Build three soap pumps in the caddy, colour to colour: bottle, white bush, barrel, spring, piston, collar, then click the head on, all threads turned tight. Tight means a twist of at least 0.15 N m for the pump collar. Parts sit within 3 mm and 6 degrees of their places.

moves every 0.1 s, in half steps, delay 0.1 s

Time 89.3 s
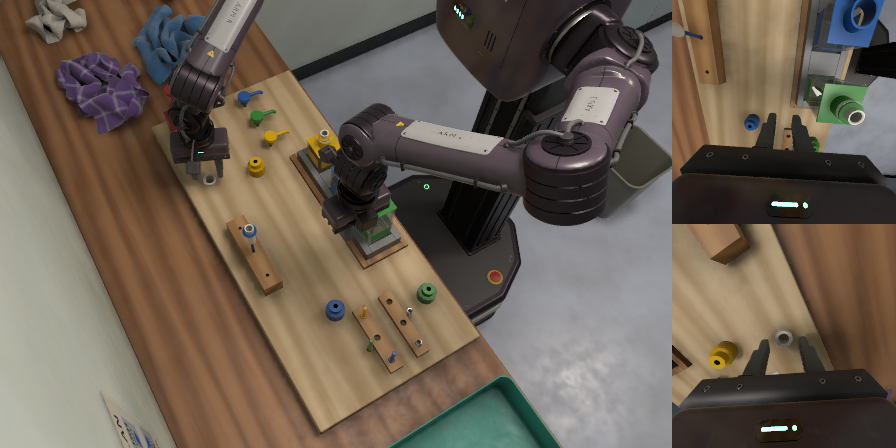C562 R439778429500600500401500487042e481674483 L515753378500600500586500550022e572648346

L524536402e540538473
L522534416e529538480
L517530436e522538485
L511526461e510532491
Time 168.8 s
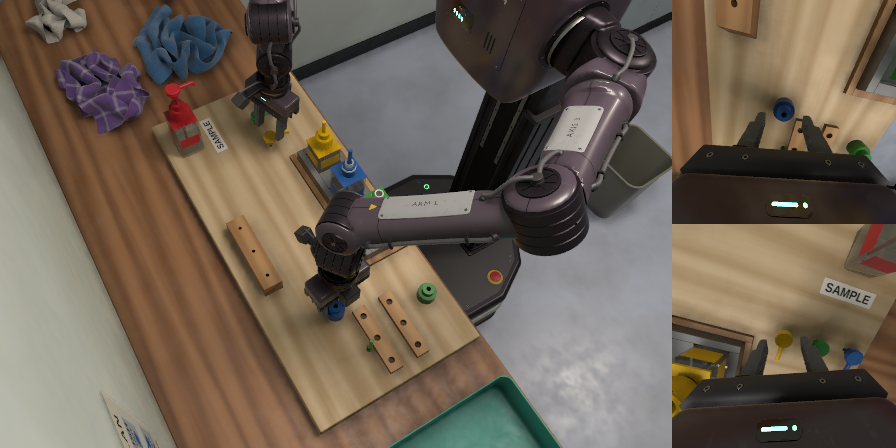C562 R471772454490599494422496562047e478664522 L507773355500600500579500561052e570663344

L503522501
L504522501
L503520501
L503520501
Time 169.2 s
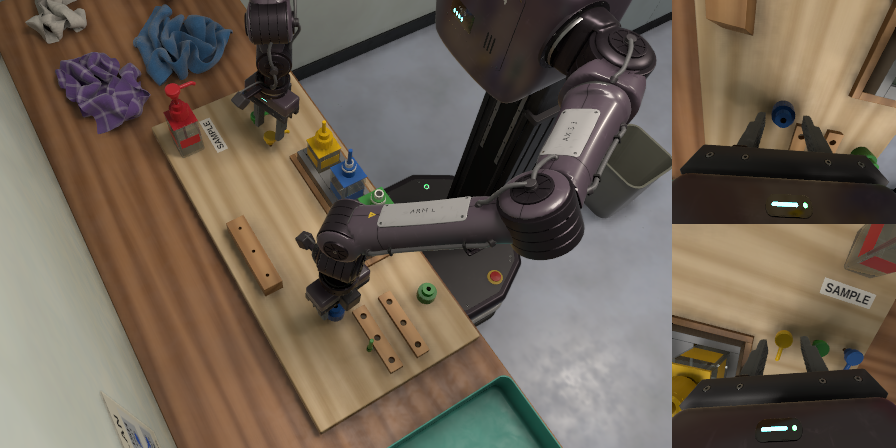C562 R471772454490599494422496562047e478664522 L507778355500600500579500562052e569666345

L503522501
L502516499
L502510499
hold
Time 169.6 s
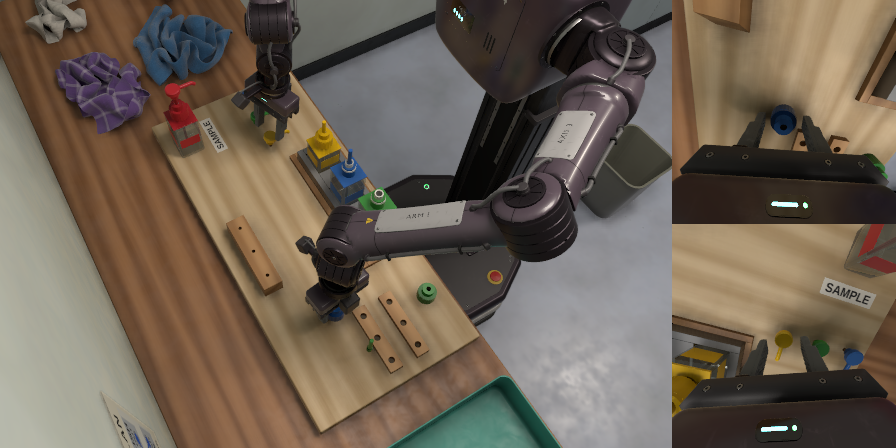C562 R471772454490599494422496562047e478664522 L507782355500600500579500561052e568669345

hold
hold
L501498502500500500478
hold
hold
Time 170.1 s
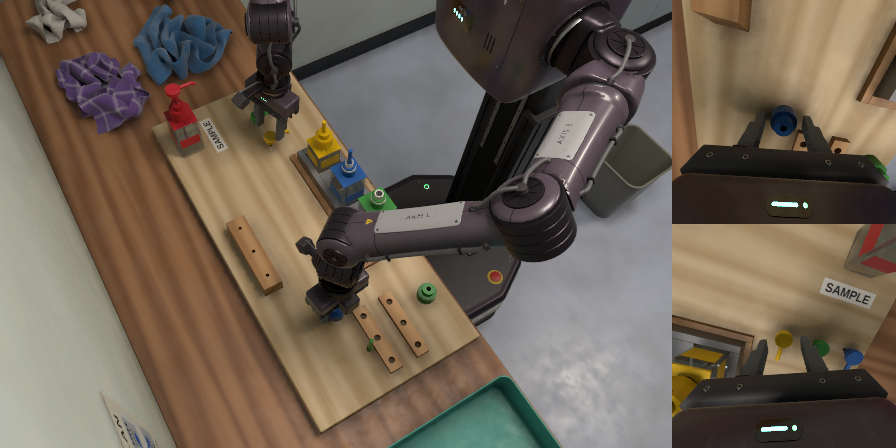C562 R471772454490599494422496562047e478664522 L507782355500600500579500561048e568669345

hold
hold
hold
L503490501
L503476501
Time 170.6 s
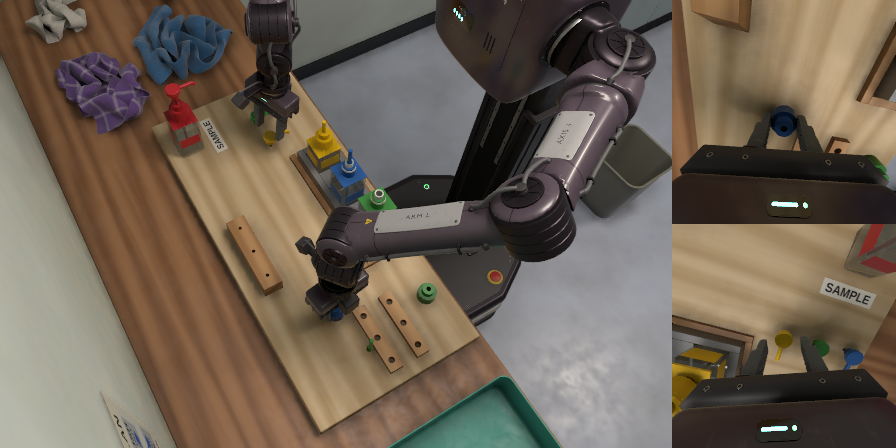C562 R471772454490599494422496562047e478664522 L507782355500600500579500561036e568670345

L503462510500496500500
L506450525500488500500
L506438544500478500500
L508430565500470500500e497470505
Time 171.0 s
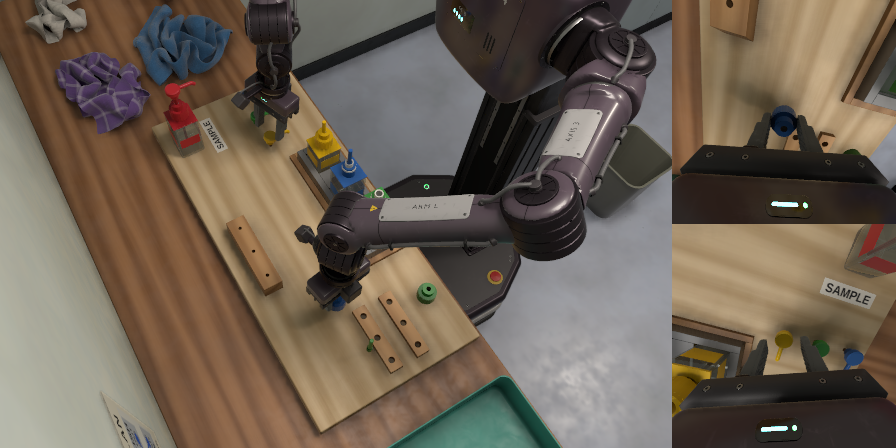C562 R471772454490599494422496562047e478664522 L508773359499600500575500566036e570666344

L509428575500464500500
L508426579500462500500
L510426579501462497500
L510424579501462497500e481464519
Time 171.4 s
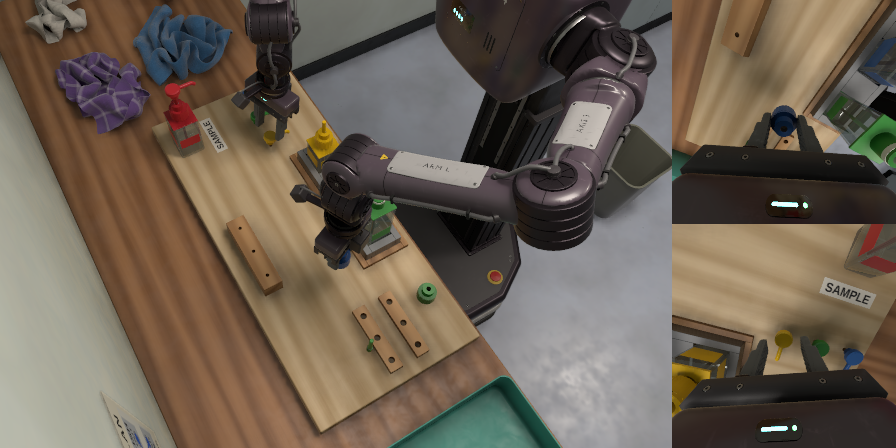C562 R471772454490599494422496562047e478664522 L509757375499600500554501584036e571660344

L510424577500462500500e479448526
L510426579500462500500e477436534
L510426579502462499500e479434540
L508426579502462499500e482436541
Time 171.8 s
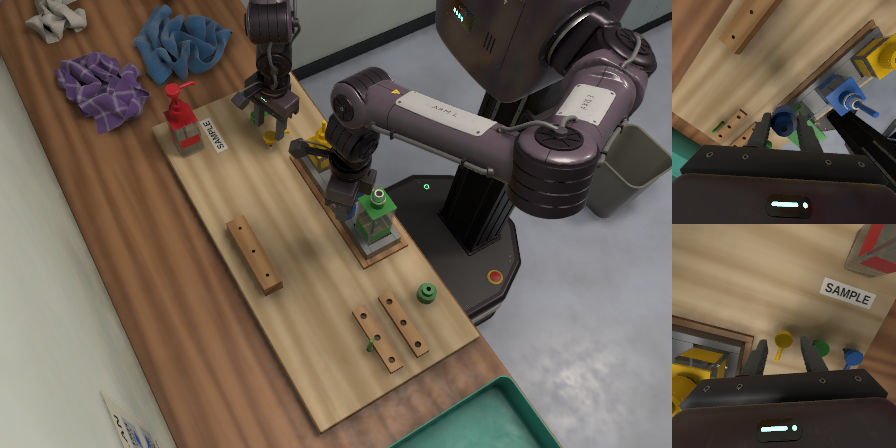C562 R471772454490599494422496562047e478664522 L511739394500600500525500597036e567645351

L509430575500464500500e483440545
L508438567500466500500e487452540
L509458562502470499500e484476530
L508482558502472499500
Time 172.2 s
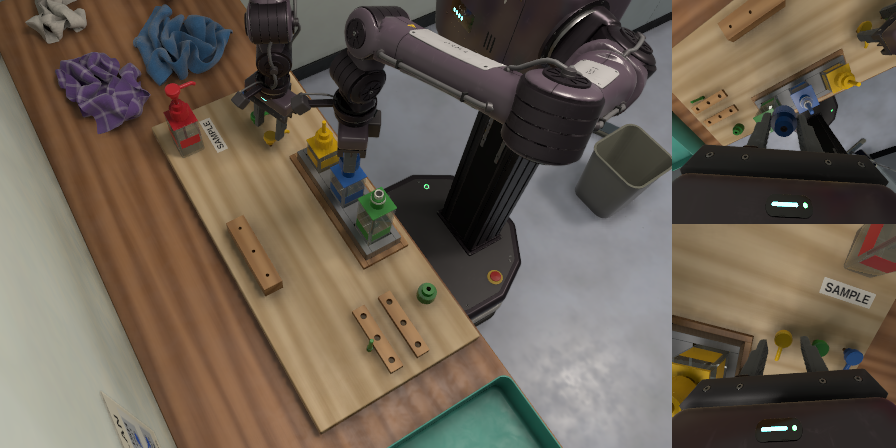C562 R471772454490599494422496562047e478664522 L512727408500600499502501600036e565635358

L507506550500474500500
L506526540500478500500
L505530528503486501500
L504526513503494501500
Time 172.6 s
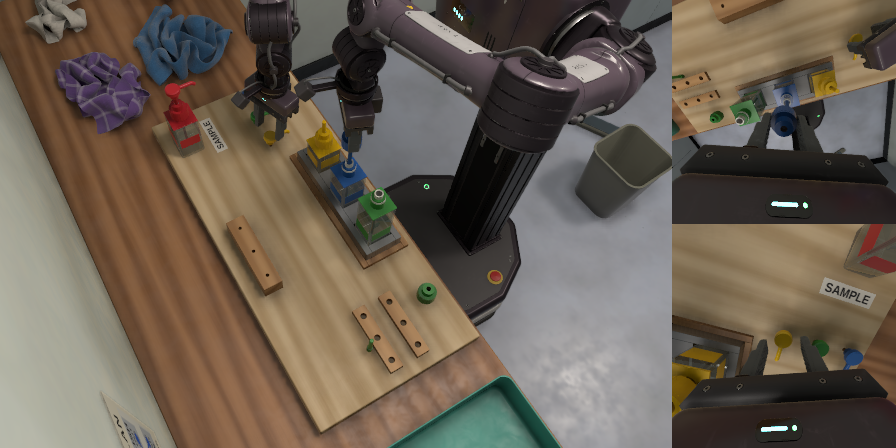C562 R471772454490599494422496562047e478664522 L513730418500600500483500599036e558638363

L505516503500498500500
L504508501
hold
hold
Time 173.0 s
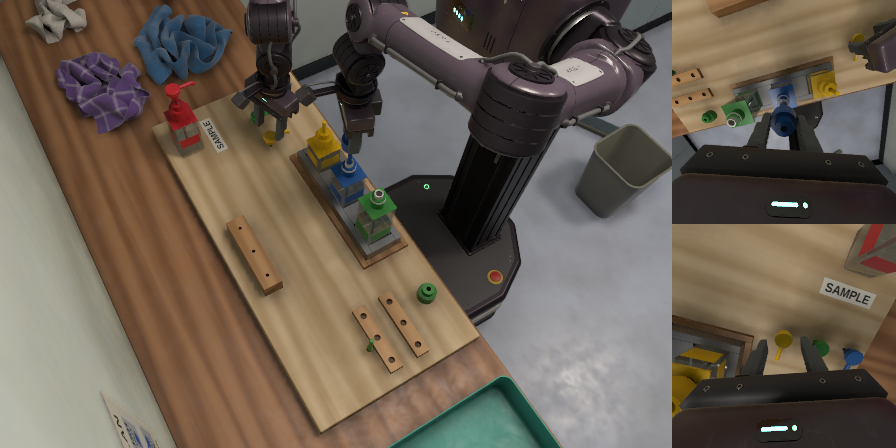C562 R471772454490599494422496562047e478664522 L513733419500600500483500598036e557639364

hold
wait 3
L503498497
hold
hold
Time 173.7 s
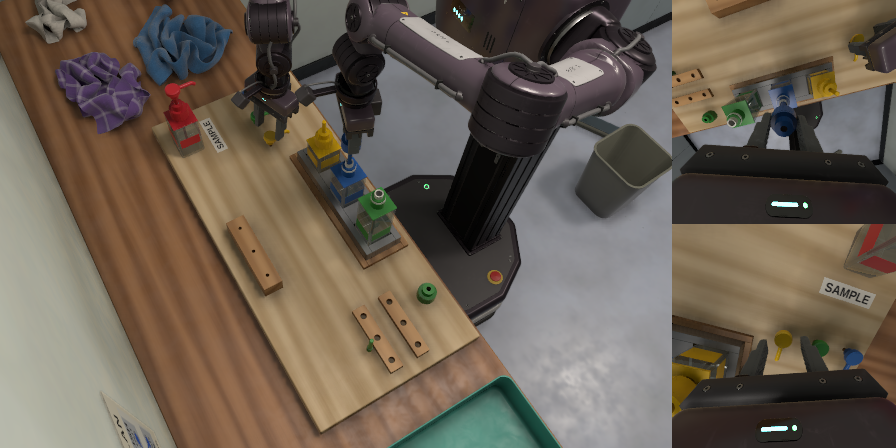C562 R471772454490599494422496562047e478664522 L513733419500600500483500598036e557639364

L504500499
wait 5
L502502499
L502508499501500502500
L502512499
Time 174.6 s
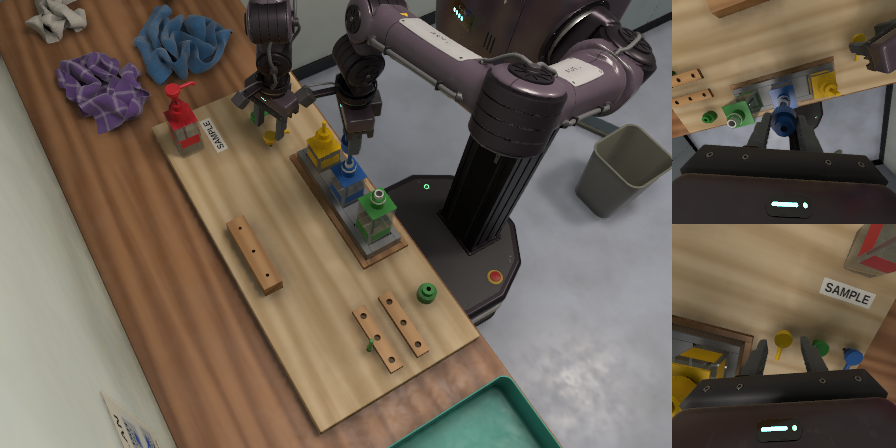C562 R471772454490599494422496562047e478664522 L513733419500600500483500598036e557639364

L504514499
L504516499
L504522499
L502534499e487514506
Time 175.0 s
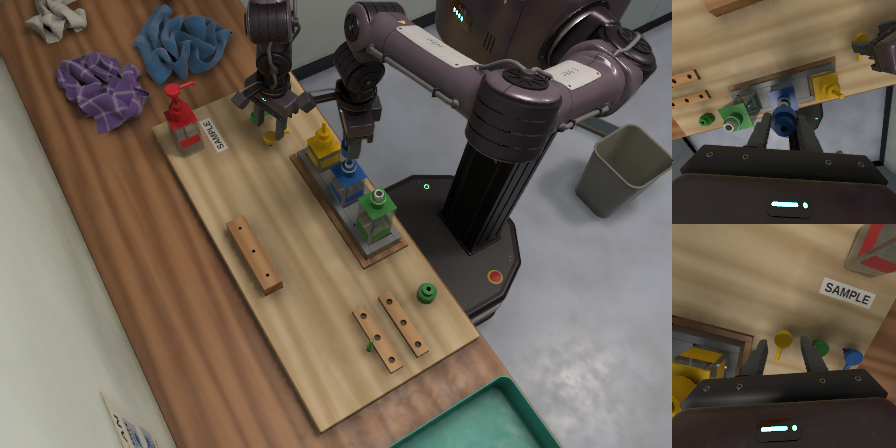C562 R471772454490599494422496562047e478664522 L513737419499600500483500598036e556641363

L502548499
L502550499
L504546499
L504534499
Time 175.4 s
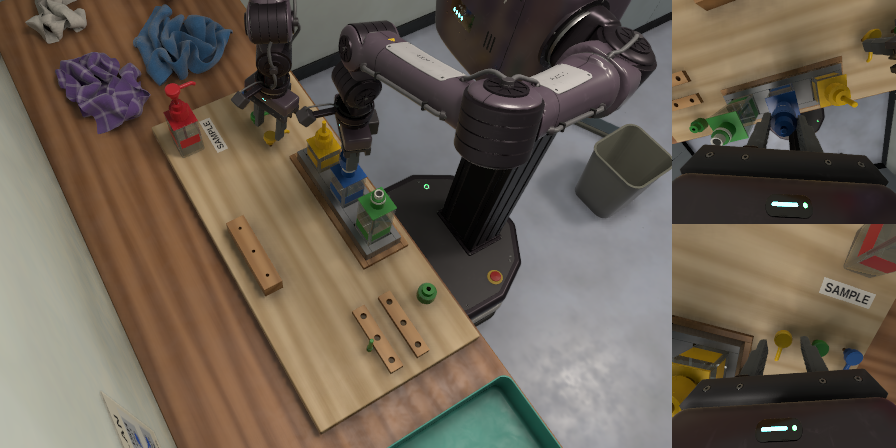C562 R471772454490599494422496562047e478664522 L513747419500600500482500598036e553646364

L504518501
L504506499
hold
hold
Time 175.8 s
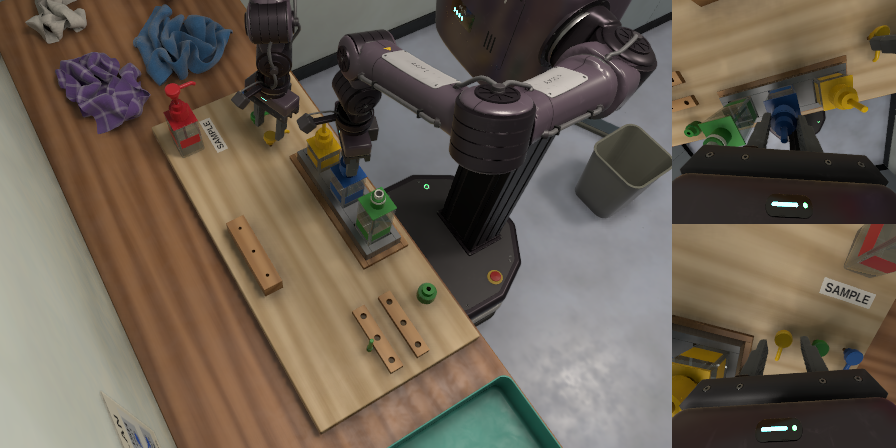C562 R471772454490599494422496562047e478664522 L513751419499600500483500598036e552649364

hold
L502502499500546500500e497488511
L502502499498592501500
L504502499498608501500e499474517
L504502499498610501500
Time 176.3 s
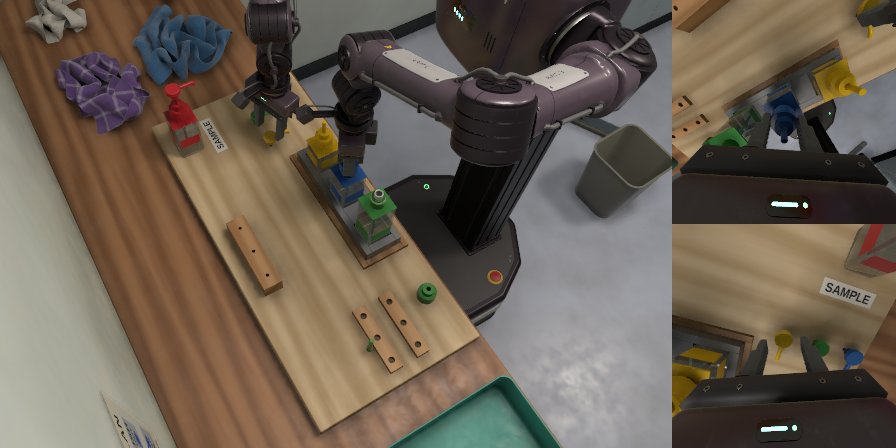C562 R471772454490599494422496562047e478664522 L513751419499600500516500599036e552646365

L502502499498612501500e498472521
L502502499498612501500
L504502499498612501500e497472524
L501502497498612501500
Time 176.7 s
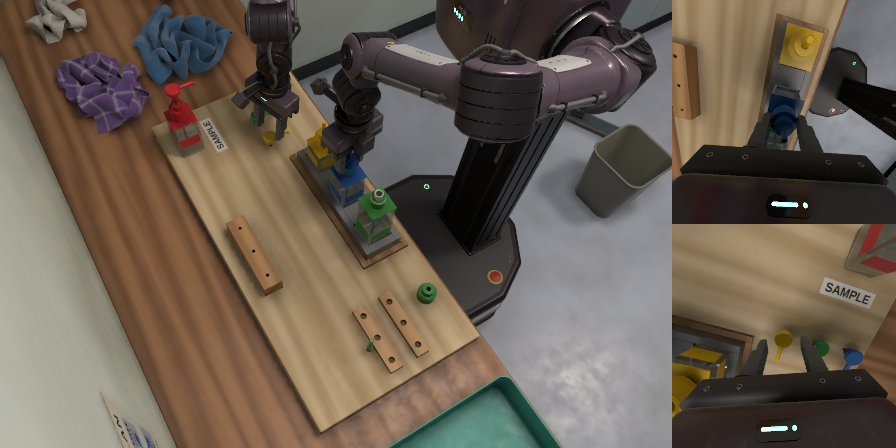C562 R471772454490599494422496562047e478664522 L513751419500600500584500555036e552640369

L501502497498612501500e498472528
L501502497498612501500
L501502497499612503500e501472529
L501502497501610502500
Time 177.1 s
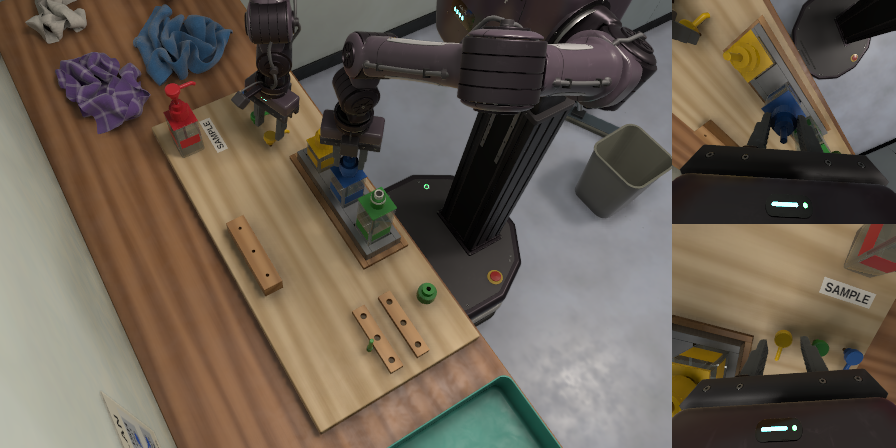C562 R471772454490599494422496562047e478664521 L513751419500600500597500474036e552633375

L501502497500612500500e500476534
L502502499498612501500
L502502499499612503500e498492515
L502502499500612500500e497504499
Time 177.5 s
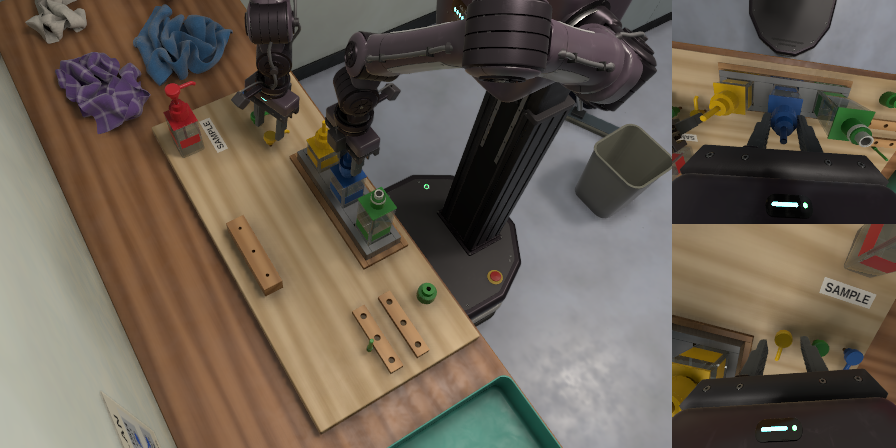C562 R471772454490599494422496562047e478664521 L513751419500600500536500407036e553627382

L502502499500612500500e496504501
L502502499500610500500e497504499
L502502499498610501500e497504503
L502502499498612501500e497504503
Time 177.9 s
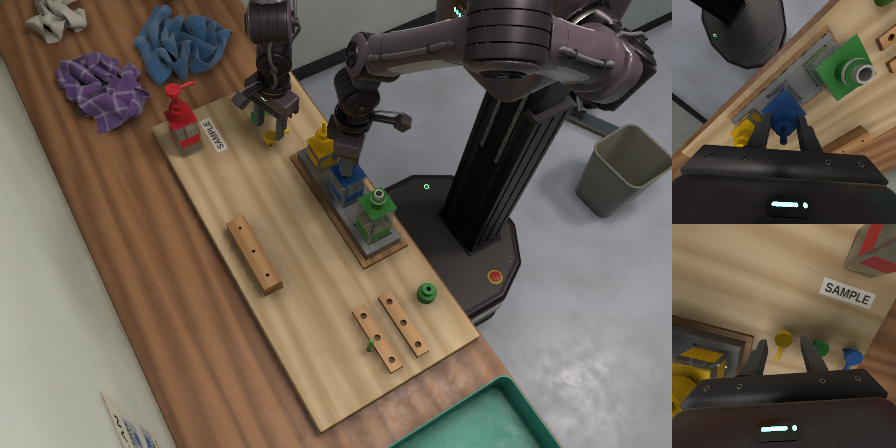C562 R471772454490599494422496562047e478664522 L513751419500600500455500411036e553627381

L502502499498612501500e496504501
L502502499500610500500e495502504
L502502499500612500500e496504501
L502502499499604503511
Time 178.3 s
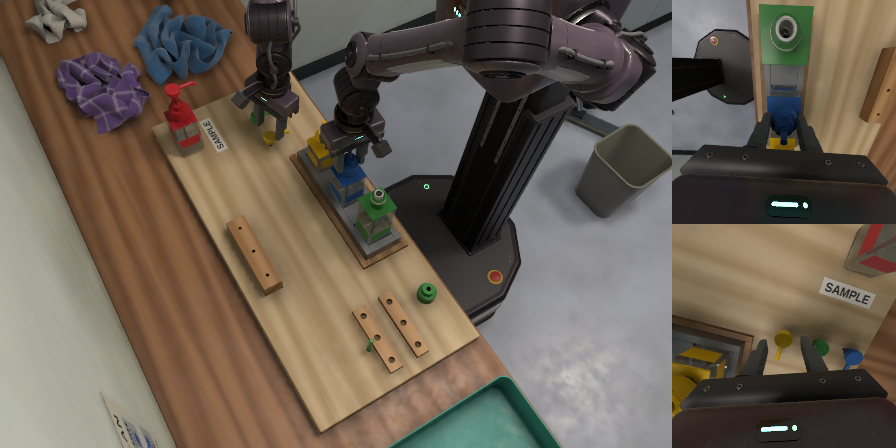C562 R471772454490599494422496562047e478664522 L513751419500600500407500464036e553627382

L502502499499564503500
L502502499500524500500
L502502499500504500500
L502498499501492502500
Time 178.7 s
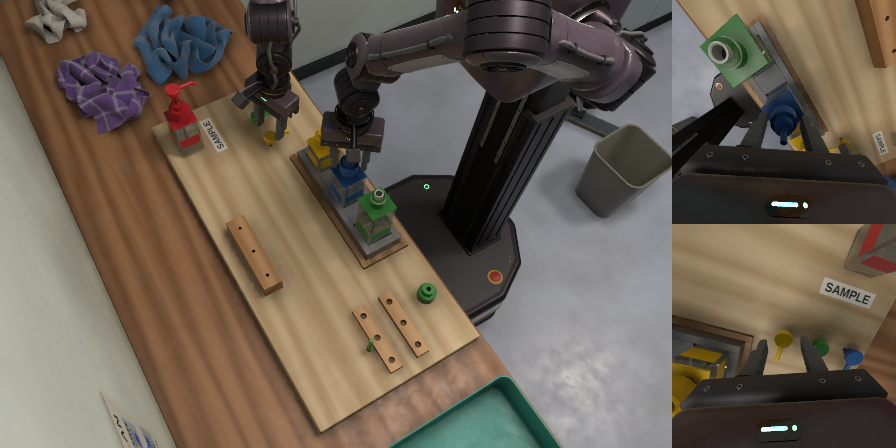C562 R471772454490599494422496562047e478664522 L513752419500600500401500514047e553626383

L504498501501454502500
L504498501500412500500
L504500499500392500500
L501500497501390502500
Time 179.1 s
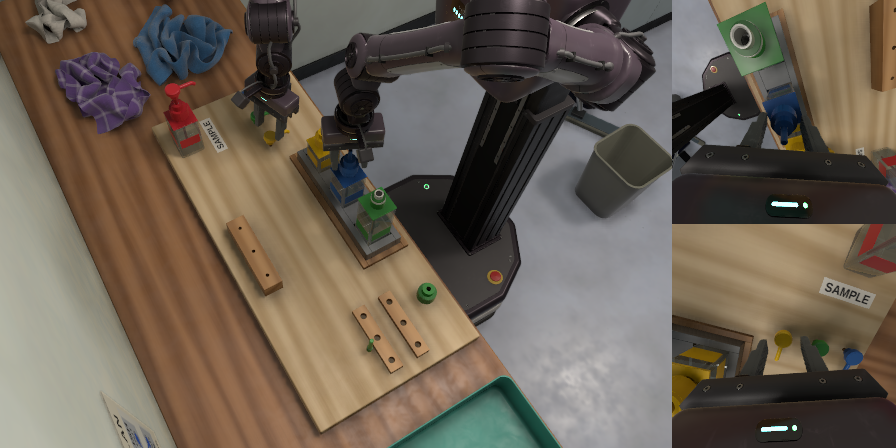C562 R471772454490599494422496562047e478664522 L513752419500600500402500479047e552629380

L502498499501390502500
L502498499500390500500
L504498499502390499500e496528480
L503500501503390501500
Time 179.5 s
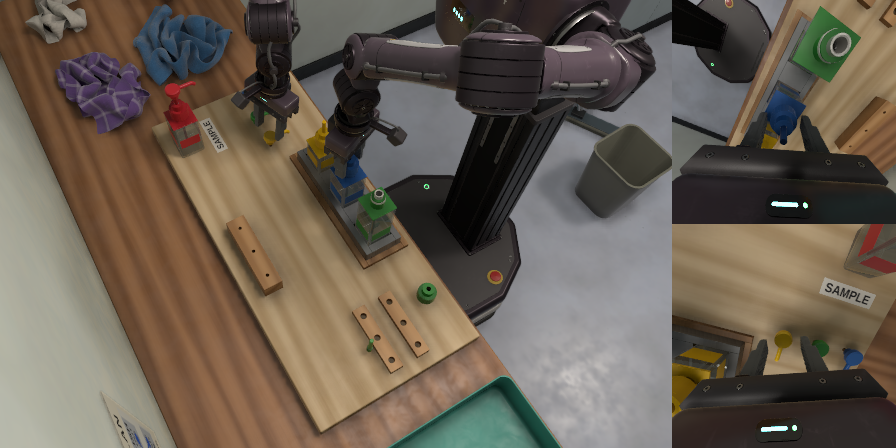C562 R471772454490599494422496562047e478664522 L513752418499600500450499413047e552636373

L502500499501390502500
L504500499500390500500
L504498499500390500500e497528484
L503498501500390500500
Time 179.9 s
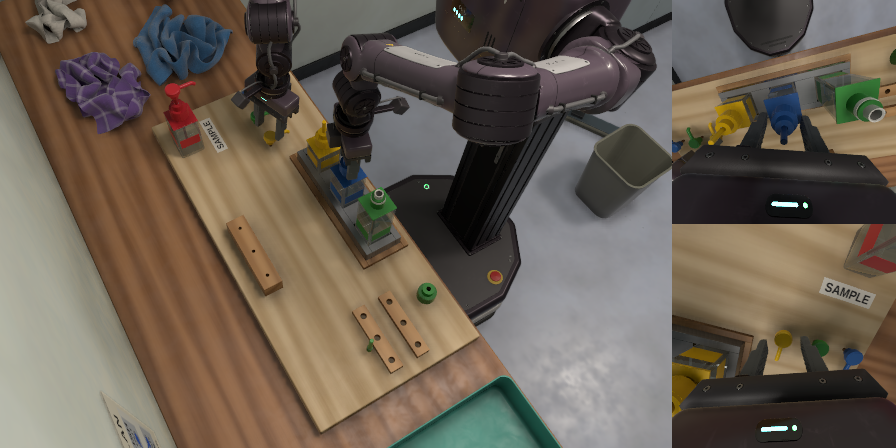C562 R471772454490599494422496562047e478664522 L513752418499600500531500405047e552642368

L503500501500390500500
L504500499502390499500e500528485
L502498499501390502500
L502498499501390502500
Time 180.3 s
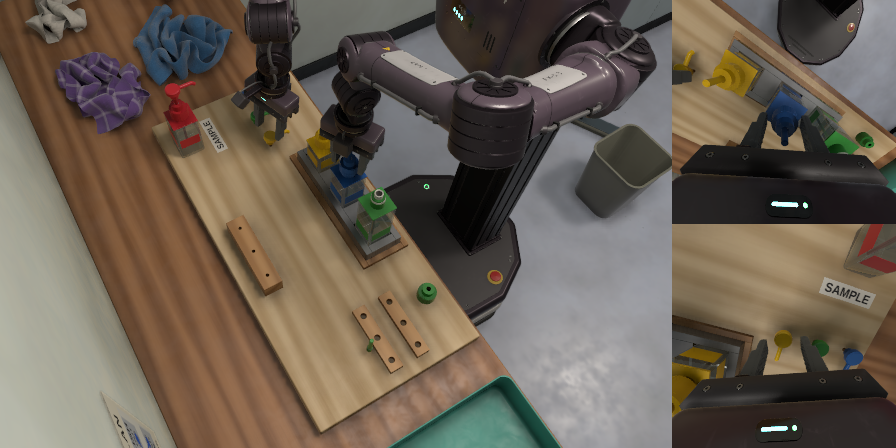C562 R471772454490599494422496562047e478664522 L513752419500600500591500459047e551648365

L504500499502390499500
L504500499500388500500e500524492
L503500501500388500500e498502501
L503498501500390500500e498500501
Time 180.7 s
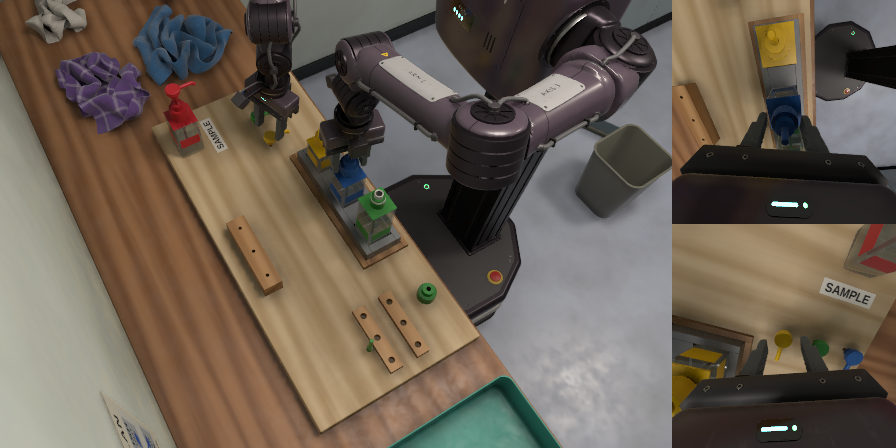C562 R471772454490599494422496562047e478664522 L513752418499600500587501550047e551654362

L502498499500390500500e499506498
L504500499501398502500e500500500
L504498499501436502500
Le501494502
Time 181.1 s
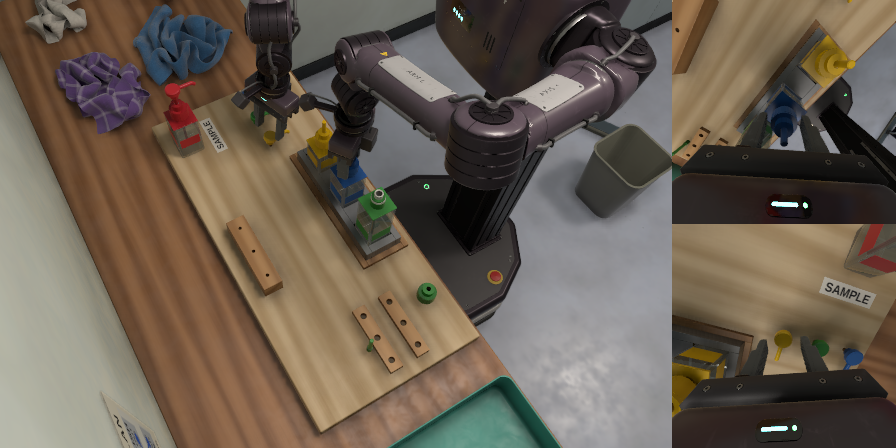C562 R471772454490599494422496562047e478664522 L513752419499600499533501594047e551654362

hold
L502500499500500500500
hold
L504500499500500500483
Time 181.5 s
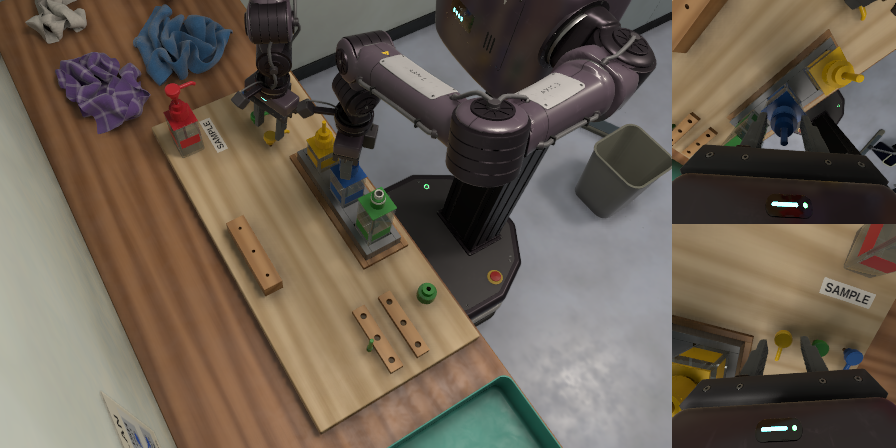C562 R471772454490599494422496562047e478664522 L513752419499600499523501597047e551653362

hold
hold
hold
hold
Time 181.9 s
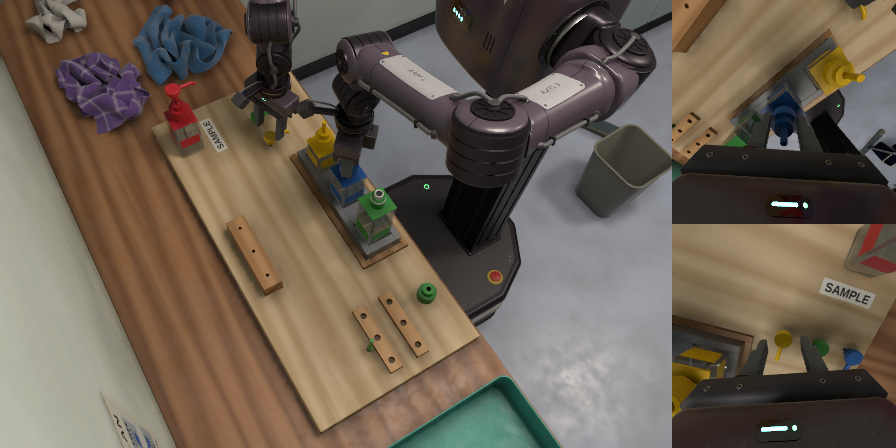C562 R471772454490599494422496562047e478664522 L513752418499600499524501597036e551653362

hold
L503498501500508500500
L503498501500546500500
L502498499500588500500e500482506
L502498499500608500500
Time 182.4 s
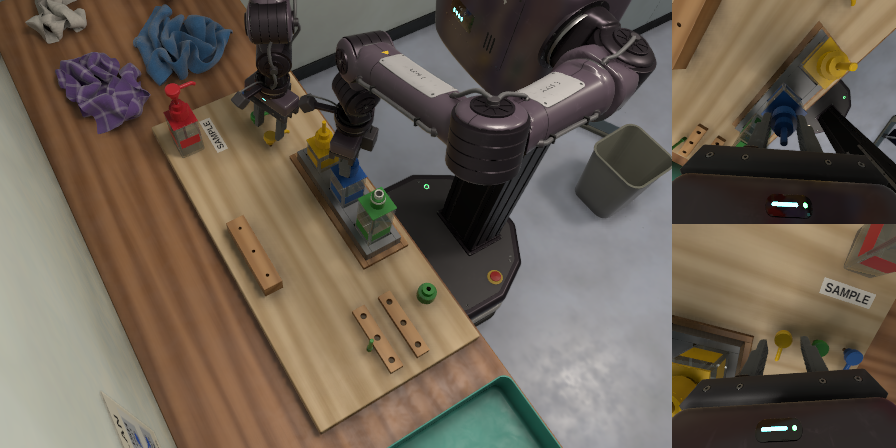C562 R471772454490599494422496562047e478664522 L513752419499600499546501589036e551653363

L502498499500610500500e498472515
L502498499500610500500
L502500499498610501500e499470517
L502500499499610503500
